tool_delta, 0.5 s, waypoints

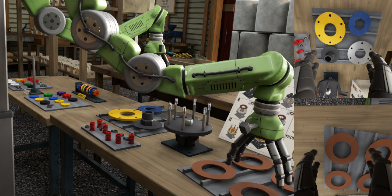R 300 343 765, -1 100 0, -62 -1 78, 126, tips 18 -74 147, 18 74 147, -18 74 147, -18 -74 147. L 42 214 1428, 1 100 0, 78 -1 63, 126, tips 18 74 147, 18 -74 147, -18 -74 147, -18 74 147. Base. Camera 1250, 1 22 98, 100 -6 0

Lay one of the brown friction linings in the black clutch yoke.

R495492509501499500500i500500500m500500500r500500500 L500500500500500500500 B500500500
